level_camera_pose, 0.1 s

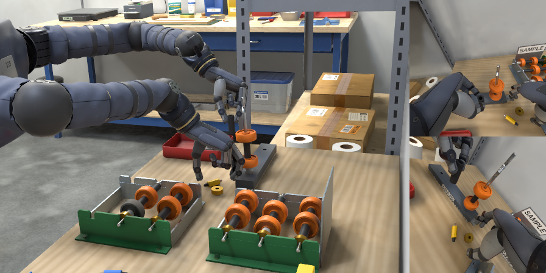R 6 472 1083, 0 100 0, 100 0 4, 60, tips 15 9 125, 24 84 126, 6 84 125, -10 40 66, -21 39 60. L 51 380 1213, -1 88 -47, -100 2 6, 4, tips 15 -31 124, 16 -56 126, 7 -44 65, -9 -40 57, -21 -40 52. Base. Camera 523, -1 33 94, 100 4 0
R501618521500600500600500504060t500500500i500500500m500500500r500500500l500500500 L513595553499588453400502506004t500500500i500500500m500500500r500500500l500500500 B500500500

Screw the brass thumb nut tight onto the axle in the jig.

Rr500500499 L515581551502587451400503502000t502488497i502512496m500499498r499499499
